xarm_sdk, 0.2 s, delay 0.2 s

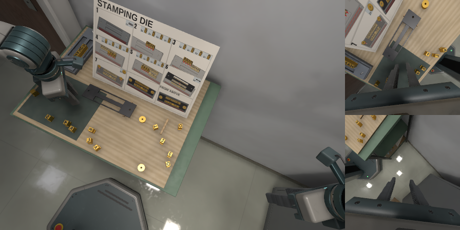R 511 -475 205, 0 1 -100, 61 -79 0, 50. L 498 223 93, 1 0 -100, -71 -71 -1, 25. Base. Camera 381 -155 717, 35 7 -94, 46 -88 10
right.set_servo_cartesian([510.8, -475.0, 205.5, -179.8, -0.4, 37.9])
right.set_gripper_position(332)
left.set_servo_cartesian([498.3, 223.1, 93.0, -179.6, -0.5, -45.1])
left.set_gripper_position(166)
base.move(0.0, 0.0, 0.0)

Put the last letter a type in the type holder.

right.set_servo_cartesian([510.9, -475.4, 205.3, -179.8, -0.4, 37.9])
left.set_servo_cartesian([418.6, 113.5, 82.1, -180.2, -0.2, -97.5])
